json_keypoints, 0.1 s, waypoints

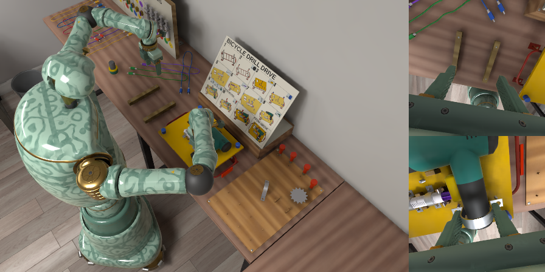R 448 -130 133, -2 0 -100, 26 -96 0, 51. L 406 302 226, 1 0 -100, 27 -96 0, 72. Base. Camera 161 -829 1349, 22 52 -83, 92 -40 0
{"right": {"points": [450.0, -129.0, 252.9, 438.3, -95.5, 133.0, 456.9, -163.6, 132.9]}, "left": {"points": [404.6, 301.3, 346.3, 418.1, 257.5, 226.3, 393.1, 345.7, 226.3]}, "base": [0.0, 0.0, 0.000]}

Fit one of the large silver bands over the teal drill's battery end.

{"right": {"points": [448.6, -130.4, 243.0, 439.9, -100.3, 123.1, 456.2, -160.0, 122.9]}, "left": {"points": [403.7, 299.7, 346.2, 418.0, 256.9, 225.9, 392.9, 345.1, 226.5]}, "base": [0.1, 0.0, 0.000]}
